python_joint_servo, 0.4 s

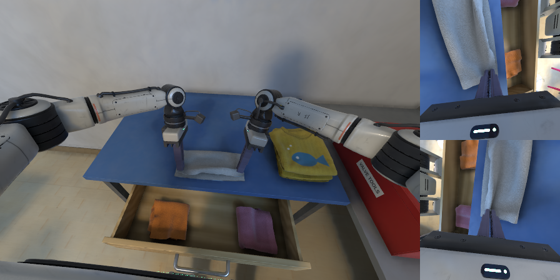R joints 74 19 -86 65 -81 88 -44, 469 -73 807, -34 19 -92, 94 0 -35, 4. L joints 77 26 -93 72 98 -91 -44, 457 150 806, -34 -4 -94, -94 0 34, 5. Torso joints 352. Base. Head 6 49. Camera 148 8 1318, 66 7 -75, 10 -99 0
right.servo_j([1.283, 0.330, -1.507, 1.131, -1.419, 1.535, -0.764])
right.gripper.move(0.004)
left.servo_j([1.351, 0.455, -1.625, 1.249, 1.710, -1.583, -0.775])
left.gripper.move(0.005)
torso.move(0.352)
base.move(0.000, 0.000, 0.000)
head.move(0.101, 0.850)

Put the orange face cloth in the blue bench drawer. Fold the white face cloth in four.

right.servo_j([1.297, 0.459, -1.562, 1.486, -1.635, 1.351, -0.547])
right.gripper.move(0.006)
left.servo_j([1.364, 0.592, -1.652, 1.588, 1.496, -1.410, -0.562])
left.gripper.move(0.007)
head.move(0.099, 0.850)
